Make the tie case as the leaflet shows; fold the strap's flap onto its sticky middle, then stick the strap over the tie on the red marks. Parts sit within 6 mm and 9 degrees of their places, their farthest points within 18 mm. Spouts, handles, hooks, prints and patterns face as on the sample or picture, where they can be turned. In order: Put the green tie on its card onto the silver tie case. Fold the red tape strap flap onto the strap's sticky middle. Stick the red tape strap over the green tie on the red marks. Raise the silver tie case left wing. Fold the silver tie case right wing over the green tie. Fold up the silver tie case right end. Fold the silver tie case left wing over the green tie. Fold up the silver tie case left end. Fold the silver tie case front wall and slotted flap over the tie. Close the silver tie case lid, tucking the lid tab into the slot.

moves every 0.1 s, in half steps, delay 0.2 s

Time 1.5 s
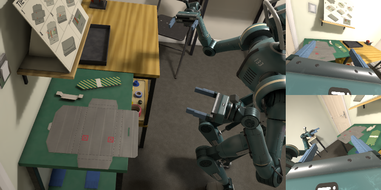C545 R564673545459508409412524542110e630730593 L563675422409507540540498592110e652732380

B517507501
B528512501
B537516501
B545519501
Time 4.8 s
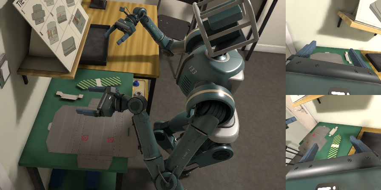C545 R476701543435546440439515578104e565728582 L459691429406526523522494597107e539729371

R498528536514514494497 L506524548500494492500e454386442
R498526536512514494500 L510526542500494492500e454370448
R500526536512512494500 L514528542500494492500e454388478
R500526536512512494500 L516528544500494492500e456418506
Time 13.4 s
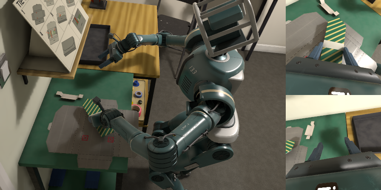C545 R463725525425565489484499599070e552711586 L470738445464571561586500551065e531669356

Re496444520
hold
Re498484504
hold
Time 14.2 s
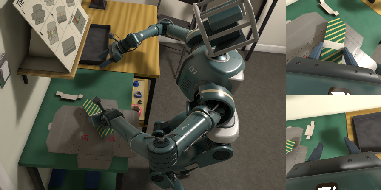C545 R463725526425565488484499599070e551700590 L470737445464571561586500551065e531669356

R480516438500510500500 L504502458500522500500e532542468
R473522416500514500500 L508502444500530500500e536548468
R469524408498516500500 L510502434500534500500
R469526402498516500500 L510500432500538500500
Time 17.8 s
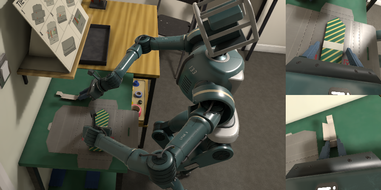C545 R444748483424564506508500600023e520702545 L475744433502571571600500498086e533683353

L500486500
hold
hold
hold
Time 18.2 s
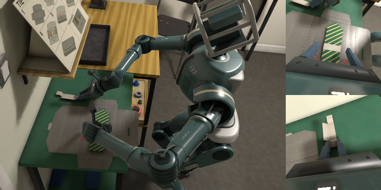C545 R444748483424564506508500600023e520702545 L474738433502571571600500498086e534681353

R510488512500494498500 L506500526500500500493e490492506
R520478524500486496500 L514500550500500500486e482490512
R526478534500478496500 L518500562e480494516
R530486534502470494500 L518502562500500500491
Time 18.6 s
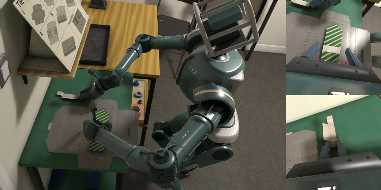C545 R446745485424565503503500600023e521700550 L476738438502571571600500498074e532680354

R532492534502464494500 L518502560
R532494536502462494500 L518500560502500500493
R532496536502462494500e520490542 L518500562e474490526
R532494536502462494500e536476564 L518502562500500500493
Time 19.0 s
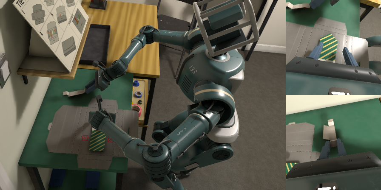C545 R452743492428568488482499598023e525697562 L479738450502571571600500498060e528679357

R534494536502462494500e538468562 L516500560
R534494536502462494500e538470554 L518500560500500500493
R534498534502462496500e540474550 L518500560
R532500536500462496500 L516500560502500500493
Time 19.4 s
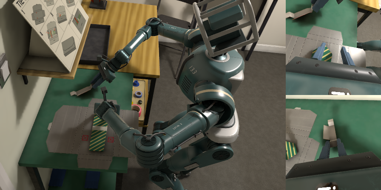C545 R460742500439572468453499588023e535691579 L484739464502571571600500498044e521677365

R532500534500462496500 L516500562
R532500534500460498500 L518502562500500500493
R532502534498460500500 L518500560
R532502534496462502500 L518500560500500500493
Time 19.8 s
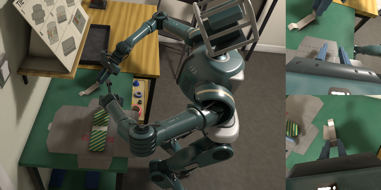C545 R467742508452574453430500572023e544687588 L487739477502571571600500498030e515674374

R532502532496462502500 L518502560
R532504530496460502500 L516500560500500500493
R530504530494460504500 L516500560
R530504530494462504500 L518502560500500502494
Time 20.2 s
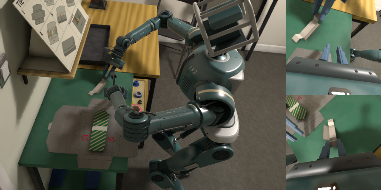C545 R474743515466571439413502549023e551689593 L491739490502571571600500498016e510671385

R532504532494462504500 L518500560e484478566
R532506532494462504500 L516500558502502500500e488480562
R530508530494462504500 L514500552e492482554
R528512528494466504500 L512500544500500500491e494486548
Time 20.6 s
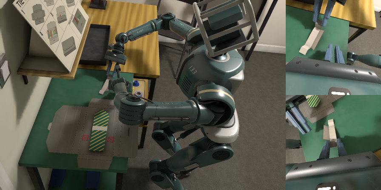C545 R480744521483567428403501524023e556693595 L495739503502571571600500497009e506666398

R522516522496474502500 L510500534e496492538
R516518516496482500500 L510500528e498492532
R508512508 L506500518e500492522
R502504504500498500500 L502500512
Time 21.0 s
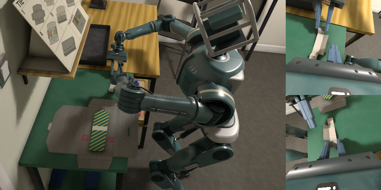C545 R485746526496565424400500505023e556695595 L497740510502571571600500497000e506665406

R500502500
hold
hold
hold
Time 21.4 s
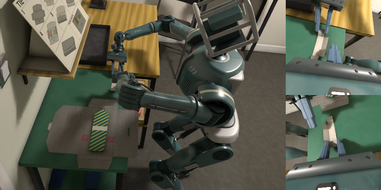C545 R486747527498564423400500503023e556696594 L498740512502571571600500497000e506664409

hold
L500518506
L496534512
L488530510
L480514504
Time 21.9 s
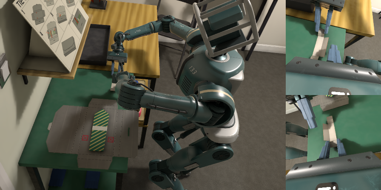C545 R486747527498564423400500503023e556696594 L498742513502571571600500497000e505666411

L472500500
L466494500
L462494500
L466500500
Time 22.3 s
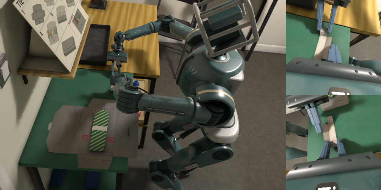C545 R486747527498564423400500503023e556696594 L494745514502571571600500497000e504671410

L470508500
L478516500
L488520500
L496520502
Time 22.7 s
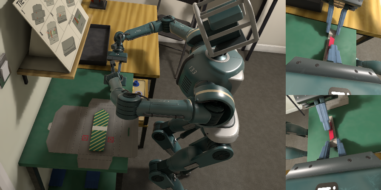C545 R486747527498564423400500503023e556696594 L486745514502571571600500497000e504679408

L500518500
R500502500500498500500 L500520500
R500502500
hold
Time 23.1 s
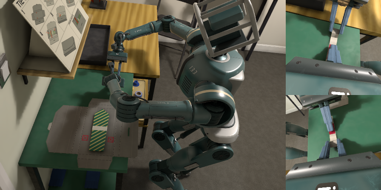C545 R486747527497564423400500504023e556696594 L485747515502570572600501497000e504680408

hold
L502498492496498496500
R500498500500498502500 L502474484496498494512
R500490500496496508500 L500452462502494486500
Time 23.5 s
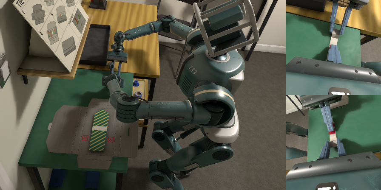C545 R486747527498564424400500503023e556696594 L485747515502569572600500497000e504680408

R498480500494494514500 L502446436508490476522
R498472498492490522500 L501450422512488468500
R496464496488488530500 L501452426512488466512
R494460496486488534500 L502458442512488464500
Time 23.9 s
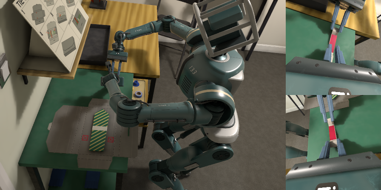C545 R485745527496562422400493499023e557696595 L485737505507567574599487503021e506679394

R492462494486486534500 L502462460512488464504
R488464492486486534500 L502468474512488464500
R486466492486486532500 L500470484512488466503
R486466492486486532500e494504496 L500474490512488466500
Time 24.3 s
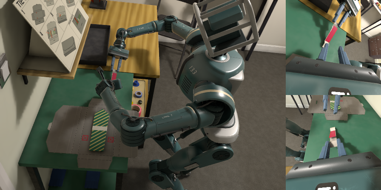C545 R484737525490552415405469492023e560697596 L486728493516557581592461509032e510683382

R488466490486486534500 L500472492512488466504
R488466490486486534500 L500472492512488466500
R488466490486486534500 L500472492512486466504
R486466490486486532500 L500474492512486466500e508506486
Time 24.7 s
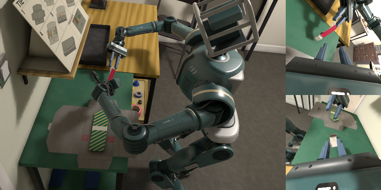C545 R481730524488542410415448487023e559698596 L486723491521546586580442512039e512686380

R488466490486486532500 L500472490512488466504
R488466492486486534500 L498470490512488466500
R488466492486488534500 L500472492512488466504
R490466490486486532500 L500472492512488464500
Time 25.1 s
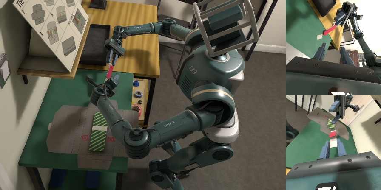C545 R478722521489528405435426485023e556702593 L485716489523532592559420513047e514688376

R490466492486486532500 L498472490512488466503
R490466492488486532500 L496472490512486466500
R490468492488488532500 L496472492512486466500
R490470492488488530500 L498474496512488470500
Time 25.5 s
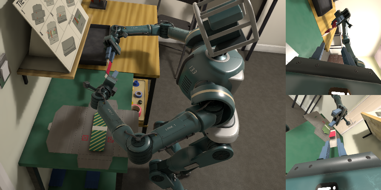C545 R476715520494516401456411488023e552705589 L485710487520518596535407510054e517691372

R492474494488488528500 L498478500510490472503
R494476494490490524500 L500482508508492476500
R494478494490492522500 L500484514508494480500
R494480496492492518500 L502488520506494484500
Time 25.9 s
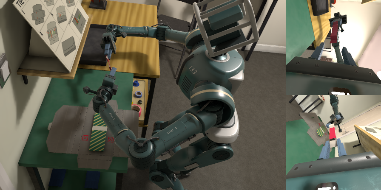C545 R474708518500507400477403493023e547707585 L485705486515507599513401505057e518693370

R496484496494492516500 L502494526504496488497
R496486496494494514500 L502496532502496492500
R496490498496496510500 L502498536502496494500
R498492498496498508500 L504498536502498496500
